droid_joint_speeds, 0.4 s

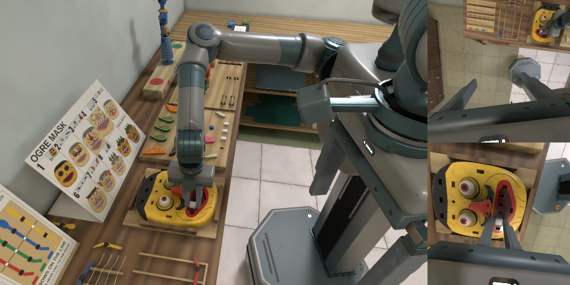R joints 100 4 -114 93 -81 67 10, 558 70 34, 0 0 -100, -97 26 0, 26. L joints 6 130 20 107 137 -99 27, 376 436 468, 0 0 -100, 0 -100 0, 128. Torso joints 671. Base. Camera 564 604 795, -9 -73 -68, -99 11 2

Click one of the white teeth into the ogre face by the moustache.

[0.03, 0.01, 0.03, 0.01, 0.03, 0.03, -0.01, 0.80, 0.00, 0.00, 0.00, 0.00, 0.00, 0.00, 0.00, 0.00, 0.000, 0.000, 0.000, 0.000]
